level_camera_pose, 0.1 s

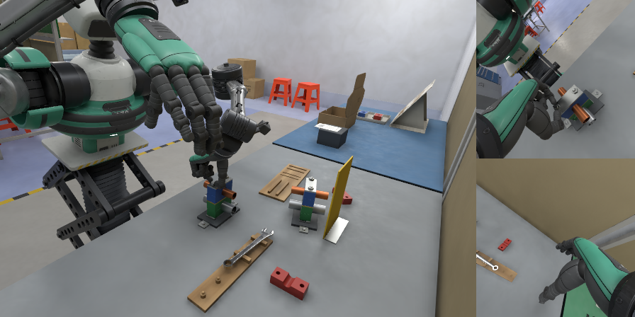R -69 123 349, 0 100 0, 82 0 -58, 96, tips 15 -12 123, 21 106 124, 4 106 125, -13 107 122, -28 104 102. L -47 373 637, 0 100 0, 65 -1 -76, 7, tips 18 -31 107, 18 -60 109, 7 -45 63, -10 -43 56, -22 -42 52. Base. Camera 483, 2 42 91, 100 -6 0
R483531337500600500582500442096t500500500i500500500m500500500r500500500l500500500 L488593409500600500565499424007t500500500i500500500m500500500r500500500l500500500 B500500500

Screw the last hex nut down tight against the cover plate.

L489593409500600499592500461012t500503500i499494500m500502507r500503504l500501503
